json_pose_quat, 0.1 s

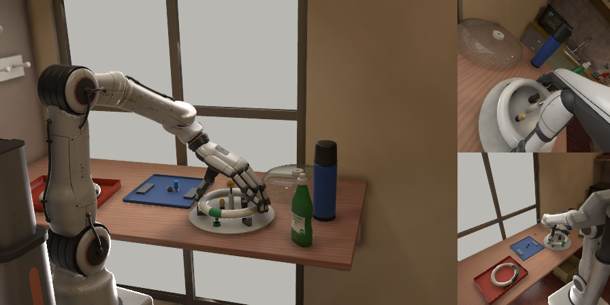R 517 -168 811, -1 -3 -100, 19 -98 3, 136, tips 27 -37 164, 32 168 168, 4 168 176, -20 161 170, -46 160 137. Base. Camera -749 -806 1433, 85 43 -31, 44 -90 -3
{"arm": {"position": [0.517, -0.168, 0.811], "rotation": [0.016, 0.995, 0.093, -0.005], "gripper": 0.136, "thumb": [0.027, -0.037, 0.164], "index": [0.032, 0.168, 0.168], "middle": [0.004, 0.168, 0.176], "ring": [-0.020, 0.161, 0.170], "little": [-0.046, 0.160, 0.137]}, "base": [0.000, 0.000, 0.000]}

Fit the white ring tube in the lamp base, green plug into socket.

{"arm": {"position": [0.516, -0.168, 0.806], "thumb": [0.020, -0.030, 0.167], "index": [0.031, 0.153, 0.175], "middle": [0.005, 0.152, 0.181], "ring": [-0.018, 0.146, 0.174], "little": [-0.047, 0.163, 0.133]}}
